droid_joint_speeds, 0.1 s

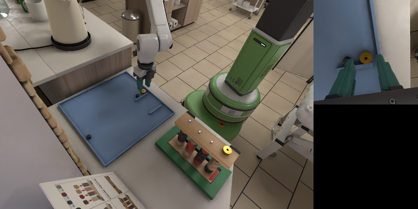R joints 53 87 -132 123 61 -57 -25, 718 -32 773, 0 0 -100, -96 -27 0, 39. Torso joints 431. Base. Camera 1004 497 1366, -38 -52 -77, -88 47 11

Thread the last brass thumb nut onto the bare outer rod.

[-0.14, -0.02, -0.07, -0.02, -0.17, -0.21, 0.22, 0.58, 0.000, 0.000, 0.000, 0.00]
